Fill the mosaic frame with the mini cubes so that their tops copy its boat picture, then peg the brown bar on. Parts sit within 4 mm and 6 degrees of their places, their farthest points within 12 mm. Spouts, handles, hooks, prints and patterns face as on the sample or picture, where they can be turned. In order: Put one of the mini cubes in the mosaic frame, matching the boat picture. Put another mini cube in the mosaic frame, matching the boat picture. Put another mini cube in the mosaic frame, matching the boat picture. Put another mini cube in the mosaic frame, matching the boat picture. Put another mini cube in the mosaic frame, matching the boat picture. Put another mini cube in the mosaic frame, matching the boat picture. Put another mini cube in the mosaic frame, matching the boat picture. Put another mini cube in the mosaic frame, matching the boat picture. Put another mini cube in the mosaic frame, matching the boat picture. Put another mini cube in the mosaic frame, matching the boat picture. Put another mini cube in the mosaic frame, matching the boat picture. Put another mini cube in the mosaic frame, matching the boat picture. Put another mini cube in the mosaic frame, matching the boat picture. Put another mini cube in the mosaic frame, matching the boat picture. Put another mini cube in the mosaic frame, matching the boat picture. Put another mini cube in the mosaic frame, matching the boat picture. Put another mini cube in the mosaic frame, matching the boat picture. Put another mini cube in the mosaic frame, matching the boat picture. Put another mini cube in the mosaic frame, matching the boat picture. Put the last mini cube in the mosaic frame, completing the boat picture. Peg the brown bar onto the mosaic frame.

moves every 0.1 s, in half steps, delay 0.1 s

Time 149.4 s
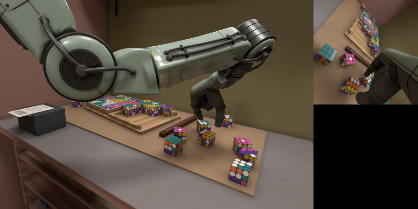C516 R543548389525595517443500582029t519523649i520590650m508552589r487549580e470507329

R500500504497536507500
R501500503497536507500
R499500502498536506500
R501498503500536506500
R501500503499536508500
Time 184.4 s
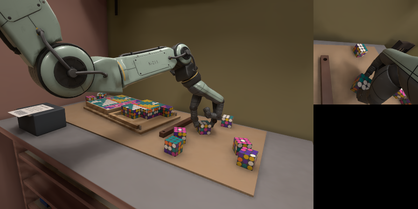C516 R546561411500600500599500512021t519528649i520584650m508552589r487548579e454510344

Rt501514497i502487497m500500496r500500496
R500494500m500500496r500500497
R500486500m500500496r500500497
R500472500m500500496r500501497
R498460499
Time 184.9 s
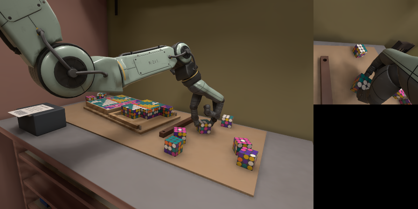C516 R547560412500600500599500512020t519529649i520582650m508552582r487548573e454510344

R499452502m500500496r500501497
R497452501499498502500
R493454502499488502500m500501497r500501497
R485458505500478500500
R474472507500470500500
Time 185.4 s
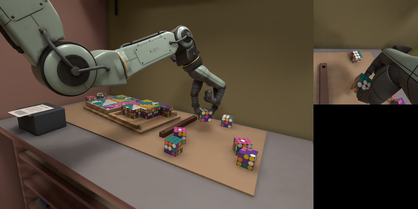C516 R546548412500600500599500516020t519529649i520582650m508553577r487550569e455509345

R464490509500464500500r499502499
R459498512500464500500
R454500514500464500500
R451500515499462502500
R449500514501462503500
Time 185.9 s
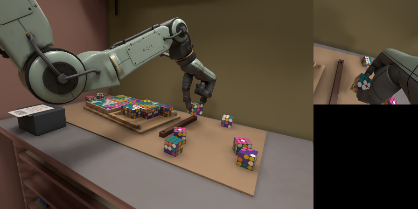C516 R536544415501600500588500547020t519529649i520582650m508553576r486552567e451513341

R449500514502464501500
R449500514500464500500
R451500515499464502500
R452500513501464503500
R452500513501464503500
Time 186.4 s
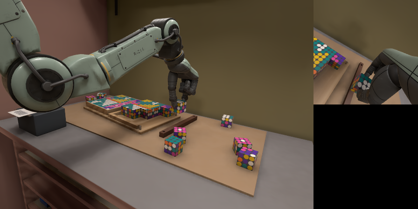C516 R522544419501600499567500575020t519529649i520582650m508553576r486552567e446515337

R452500513500462500500
R451500515500462500500
R449500514501464503500
R449500514501464503500
R450500512499464502500t502513497i501487497m500501500
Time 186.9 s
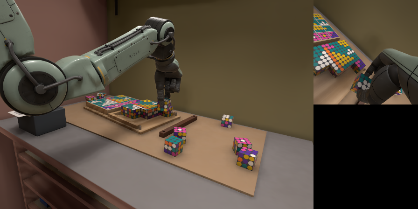C516 R508544423501600500536500593020t519529649i520582650m508553576r486552567e444516336

R452500513499464502500
R451500515499464502500
R451500515500462500500
R451500515502462501500
R451500515501464503500
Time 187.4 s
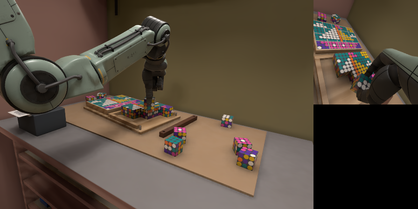C516 R494544427501600500501500600021t520529648i520582650m508554576r486552567e443516337

R452498513499464502500
R449498514499464502500
R449500514499464502500
R452500513500464500500
R451500515500462500500
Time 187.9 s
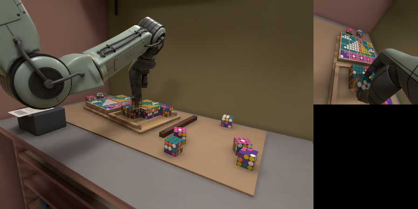C516 R480544431500600500467500594021t520529648i520582650m508554576r486552567e444515341

R451500515499464502500
R451500515499464502500
R459500512499464502500
R467502508502464501500
R479508505502472501500
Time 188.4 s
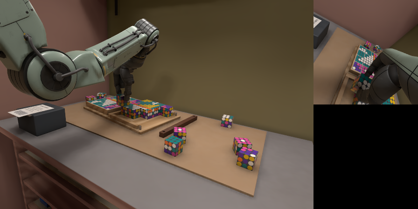C516 R467544435501600500436501577021t520529648i520582650m508554576r486552567e444512347

R488512504499482502500
R495508502499490502500
hold
R500500500
hold
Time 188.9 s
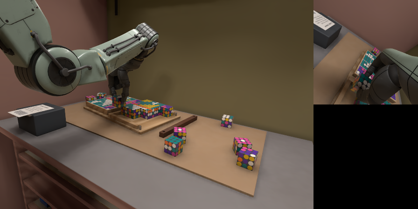C516 R464546436500600500424500565021t520529648i520582650m508554576r486552567e445511350

R501502498
R503512497501500498500
R505522498
R503524499
R502520501
R503516503
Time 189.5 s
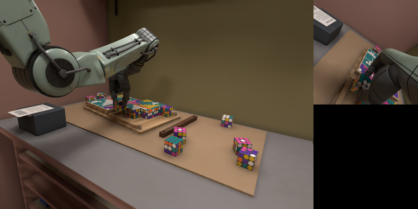C516 R465551435500600500424500565021t520529648i520582650m508554576r486552567e444512349

R503514503
R502512501
R500514500
R498516499
R497516501t500510498i501490498
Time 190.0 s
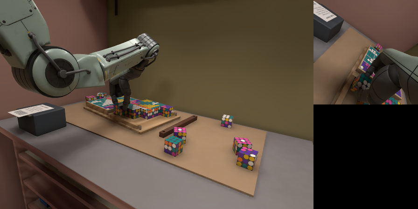C516 R465555436501600500424500566021t520529648i520582650m508554576r486552567e444512349

R499514502t500503499i500497499
R499512502t500499500i500501500
R499508502
R499504502t500499500
Ri500501500
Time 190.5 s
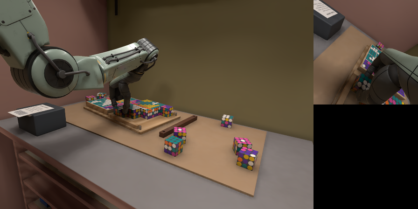C516 R465558436501600500424500565023t520527649i520584650m508554576r486552567e444512349

R500500500t500497500i499503500
Rt500495500i500506500m500499504r500498504
Rt500496500i500504500m500498508r500499506
Rt500499500m500498509r500499506
Rm500500507r501499506
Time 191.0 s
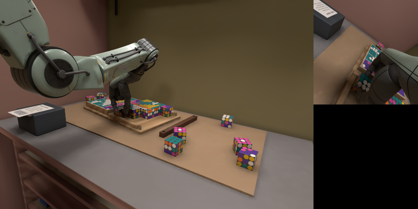C516 R465558436501600501424500565030t520522648i519589650m508552582r486551572e444512349

Rm500500505r501499505
R500492500r500498505
R500480500m500500502r500499503
R500468500
R497462501
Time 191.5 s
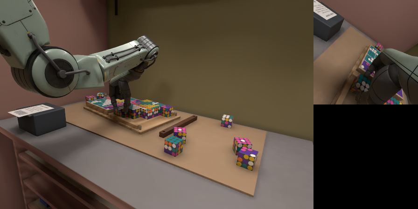C516 R465555436501600501424500566029t520523648i520590650m508552589r487549579e444512349

R489464511m500500501
R477472525500502500500
R460484540500504500500
R449494553500504500500
R438500566500504500500
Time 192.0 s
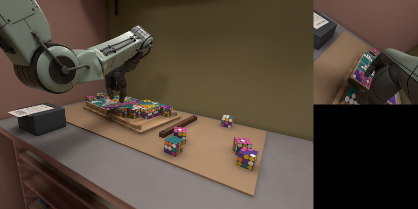C516 R458548443501600501426500567029t520523648i520590650m508552589r487549579e443510352

R430500573502504501500
R427500576502504501500
R425498576502504501500
R425498576502504501500
R427500576502504501500
